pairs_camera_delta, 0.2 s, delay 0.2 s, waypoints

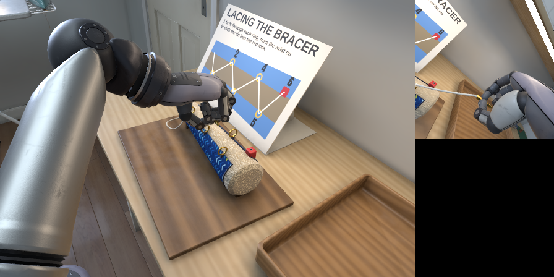R 11 -21 426, 31 66 68, 91 -42 0, 0, tips 15 35 89, 15 49 92, 6 38 55, -8 35 48. Base. Camera 509, 1 -77 -63

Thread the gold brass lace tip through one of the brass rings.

position x=-20 y=+22 z=-27 rotation rx=+1.0 ry=+0.6 rz=+0.1 grip=+1 thumb thumb_x=+1 thumb_y=+3 thumb_z=-2 index index_x=+0 index_y=-2 index_z=-1 middle middle_x=+0 middle_y=+0 middle_z=+0 ring ring_x=+0 ring_y=+0 ring_z=+0 | base forward=+0 left=+0 turn_left=+0.0
